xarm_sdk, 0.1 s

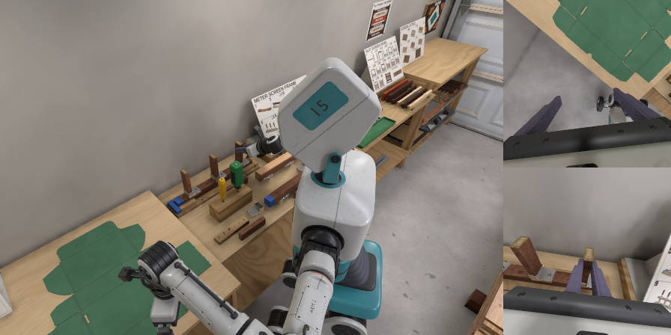R 492 -372 150, 75 -39 -53, -46 -89 0, 18. L 345 455 241, 0 0 -100, 33 -94 0, 128. Base. Camera 63 718 1020, 25 -72 -64, -95 -32 -1
right.set_servo_cartesian([491.9, -372.4, 150.4, 179.8, -57.7, -27.1])
right.set_gripper_position(119)
left.set_servo_cartesian([345.4, 455.4, 241.4, -179.9, -0.2, 19.5])
left.set_gripper_position(850)
base.move(0.0, 0.0, 0.0)

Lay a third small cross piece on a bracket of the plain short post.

right.set_servo_cartesian([492.3, -373.1, 148.4, 179.8, -57.7, -27.6])
right.set_gripper_position(299)
left.set_servo_cartesian([345.8, 455.2, 241.4, -179.9, -0.1, 19.5])
